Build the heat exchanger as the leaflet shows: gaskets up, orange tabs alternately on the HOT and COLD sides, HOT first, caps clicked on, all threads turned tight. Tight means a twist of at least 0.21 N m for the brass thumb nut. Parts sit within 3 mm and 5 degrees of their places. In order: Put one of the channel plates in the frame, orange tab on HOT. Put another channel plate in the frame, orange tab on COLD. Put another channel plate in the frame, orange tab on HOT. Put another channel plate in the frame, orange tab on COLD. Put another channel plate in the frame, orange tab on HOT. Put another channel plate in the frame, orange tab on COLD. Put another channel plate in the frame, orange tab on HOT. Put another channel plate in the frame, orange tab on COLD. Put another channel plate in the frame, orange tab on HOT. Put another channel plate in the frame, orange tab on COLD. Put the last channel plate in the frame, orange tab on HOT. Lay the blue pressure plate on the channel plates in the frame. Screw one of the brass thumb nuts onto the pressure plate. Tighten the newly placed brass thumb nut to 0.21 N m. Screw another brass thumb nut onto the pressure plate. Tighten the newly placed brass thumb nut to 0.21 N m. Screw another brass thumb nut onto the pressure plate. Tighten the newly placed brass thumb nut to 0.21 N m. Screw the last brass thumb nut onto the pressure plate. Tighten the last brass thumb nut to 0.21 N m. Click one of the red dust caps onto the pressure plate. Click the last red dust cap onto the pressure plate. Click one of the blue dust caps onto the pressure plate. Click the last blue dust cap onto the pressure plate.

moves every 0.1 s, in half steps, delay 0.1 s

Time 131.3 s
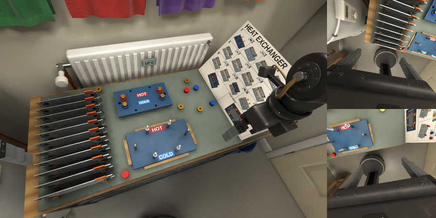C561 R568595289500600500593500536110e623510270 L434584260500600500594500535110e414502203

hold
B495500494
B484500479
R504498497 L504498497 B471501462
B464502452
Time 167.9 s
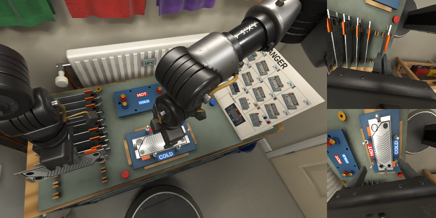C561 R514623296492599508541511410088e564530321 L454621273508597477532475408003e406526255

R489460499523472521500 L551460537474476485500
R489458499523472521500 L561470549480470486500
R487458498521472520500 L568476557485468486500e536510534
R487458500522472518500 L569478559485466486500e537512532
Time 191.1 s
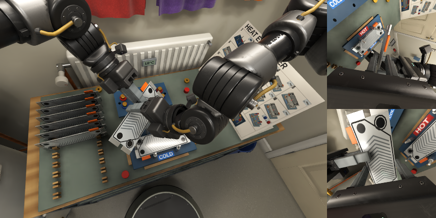C561 R495607300437571532563571469075e578539325 L498603310563571469563429469022e430537274

R505504498 L495496502
R523524489496506496500 L469474509502502501500
R542546483488512492500 L438458516504506504500
R541546485482518486500 L421474505511514510500e493430492
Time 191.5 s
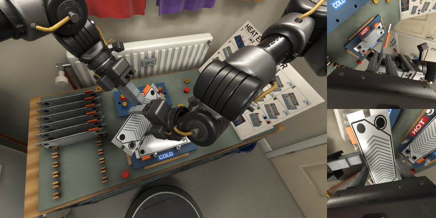C561 R498610299438572532564569466075e578540325 L494600312563571469563430467022e430536274

R530534493480524483500 L418510485517522515500
R521522499479528480500 L422534472520526519500
R518520500480528478500 L421542469521526520500
R518520500480528478500 L423544470521528520500
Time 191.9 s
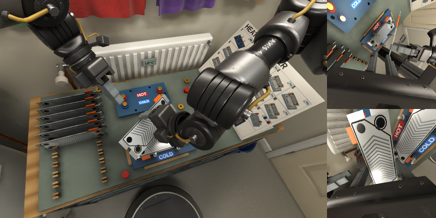C561 R504616298452582530564556447075e572537324 L479602309551580469564441451022e427526272

R521518499479528480500 L422544472521528520500
R521518497479528480500e483484494 L427542472521528520500
R521518497477526479500e483476494 L427542472523526521500e461494471
R520518497477526479500e479472492 L427540472523526521500
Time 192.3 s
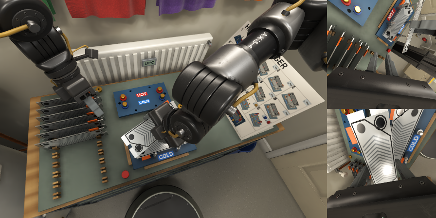C561 R508620298469592525558539428075e567534322 L464611304535590474560457432022e421523267

R520522497477528479500e486480493 L423544470521526520500
R517514497479528480500 L423538475521528520500
R520518497478526482500 L426540474521526520500
R520516497478526482500 L428538475521526520500
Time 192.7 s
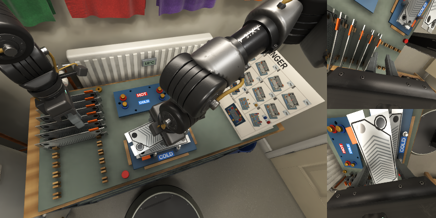C561 R511624297486598514548519414075e564530321 L449619299519597483551476417022e413523261

R520522497478526482500 L426540474521526520500
R515538497483522485500 L427540476521526520500e463502463
R511552496488516487500 L429538475520526519500e466504465
R506542496493508492500 L454524484514518512500e477502475
